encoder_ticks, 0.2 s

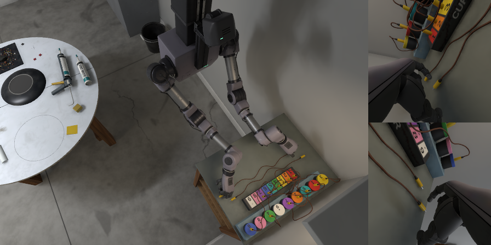R joints 41 -16 53 -54 -66 16, 685 -226 37, -4 -54 -84, 99 -16 5, 45, tips 15 6 122, 24 87 123, 5 44 74, -11 40 66, -27 37 60. L joints 42 -11 54 -46 -62 8, 703 270 37, 0 54 -84, -100 -8 -5, 45, tips 15 -6 122, 24 -88 123, 5 -43 74, -11 -40 66, -27 -38 59. Torso joints 513. Base. Camera 690 -465 1367, -33 20 -92, 53 85 -1
2512,1866,2652,1429,1300,2227,45,15,6,122,24,87,123,5,44,74,-11,40,66,-27,37,60,2525,1926,2658,1526,1347,2144,45,15,-6,122,24,-88,123,5,-43,74,-11,-40,66,-27,-38,59,513,0,0,2048

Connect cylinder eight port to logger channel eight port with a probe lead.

2505,1871,2631,1426,1320,2250,45,15,6,122,24,87,123,5,44,74,-12,40,66,-27,38,59,2521,1928,2629,1512,1370,2172,45,15,-5,122,24,-87,122,5,-43,74,-12,-40,65,-27,-38,59,513,0,0,2048
